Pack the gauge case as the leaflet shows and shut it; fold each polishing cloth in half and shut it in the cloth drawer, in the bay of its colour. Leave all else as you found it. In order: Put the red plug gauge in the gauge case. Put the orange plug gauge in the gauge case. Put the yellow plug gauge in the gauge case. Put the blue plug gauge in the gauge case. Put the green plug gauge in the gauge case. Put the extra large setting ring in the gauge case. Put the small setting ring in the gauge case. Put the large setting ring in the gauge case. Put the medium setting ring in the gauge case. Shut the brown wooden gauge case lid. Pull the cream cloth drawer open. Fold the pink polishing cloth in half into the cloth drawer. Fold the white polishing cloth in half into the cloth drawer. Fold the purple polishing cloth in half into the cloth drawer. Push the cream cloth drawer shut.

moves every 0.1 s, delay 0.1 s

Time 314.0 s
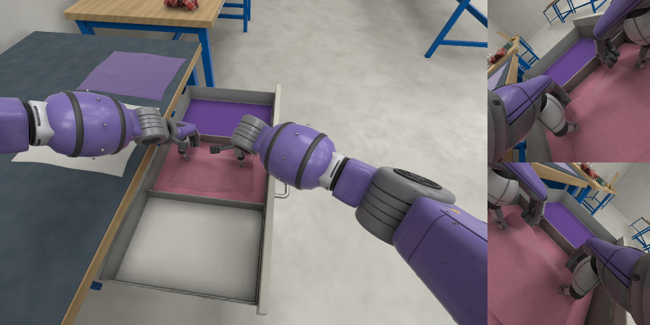C555 R498639351501600497487503599040t515519624i521574625m504572625r487572622e557575280 L459639355499600498467498406039t515481624i521425625m504428625r487426622e410547288 E506554

R500500502 L500500502502500499500i500501500
hold
hold
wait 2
R500496500501500501500 L501496501
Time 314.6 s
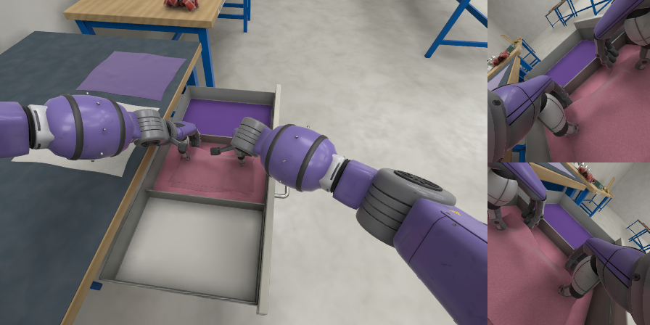C555 R498639351501600500487501599041t515519625i521574625m504574625r487575622e558575279 L459639356500600500467500406040t515481624i521426625m504426625r488425622e409548288 E506554

R500492501 L501491502
R501489501500500501500 L501487502
R501486501 L501485501500500501500
R502483500 L501483500
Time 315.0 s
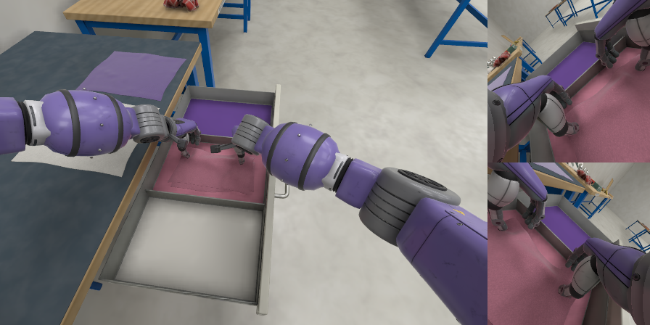C555 R498636352500600500487500599041t515519625i521574625m504574625r487575622e559574279 L459636357500600500467500406040t515481624i521426625m504426625r488425622e409546288 E506554

R501479500 L501479500e494485499
R500474500e508489506 L500474499e493482499
R500473500e508488507 L499474499e493483498
R500483500 L500484500
